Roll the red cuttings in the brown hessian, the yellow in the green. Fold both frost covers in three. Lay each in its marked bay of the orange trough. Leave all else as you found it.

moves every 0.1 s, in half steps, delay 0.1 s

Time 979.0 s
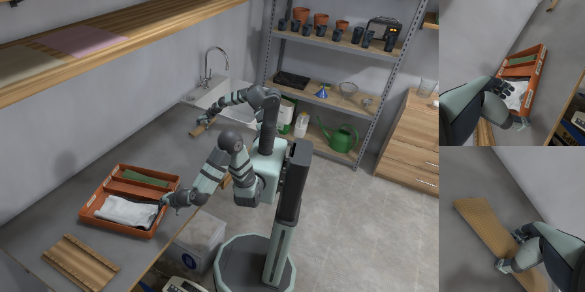C539 R482795667500600500412500548047t513510605i517570606m503569605r490569602e560708634 L459755461493599508568510427060t512497604i518425605m503424605r489424602e518665462

Rt500508499i500497500r500496500
Rm500497499
Rt500506499i500496500m500496499r500496500
Rt500505500i500496500r500495500
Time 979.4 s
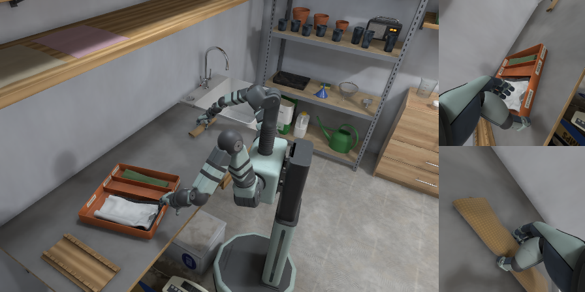C539 R482795667500600500412500548040t513515604i517568605m503568605r490567602e560708634 L459755461493599507568510427060t512497604i518425605m503424605r489424602e518665462

hold
Rt500506499m500497500
R501496499t500506499i500496499m500497500r500496500
Rm500497500
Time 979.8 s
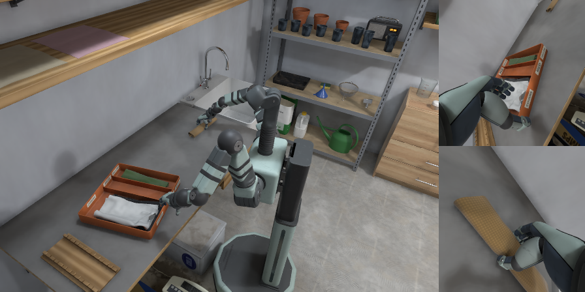C539 R482795667500600500412500548036t513517604i517566605m503565605r489563603e560708634 L459755461493599507568510427060t512497604i518425605m503424605r489424602e518665462

Rt500506499
Rt500506499i500497500m500498500r500497499
Rm500498500
Rr500498500
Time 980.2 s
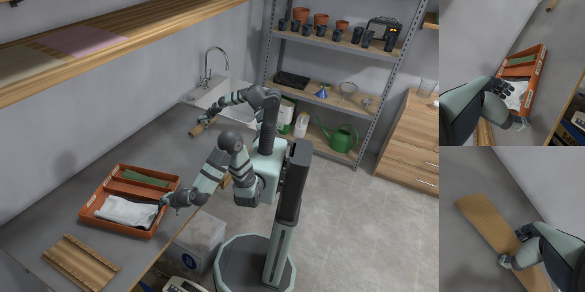C539 R482795667500600500412500548029t513520604i517563605m503562605r489560602e560708634 L459755461493599508568510427060t512497604i518425605m503424605r489424602e518665462

Rt500504500i500498500m500498500r500498500
Ri500498500r500498500
Rt500504500i500497500m500498500r500498500
Rm500498500r500498500
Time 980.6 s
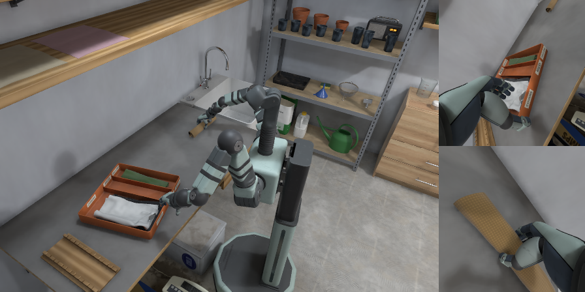C539 R482795667500600500412500548025t513522604i517561605m503560605r489558602e560708634 L459755461493599508568510427060t512497604i518425605m503424605r489424602e518665462

Rt500505499i500497500m500498500r500497500
Ri500497500m500498500
Rt500505499m500498500
Rr500498500
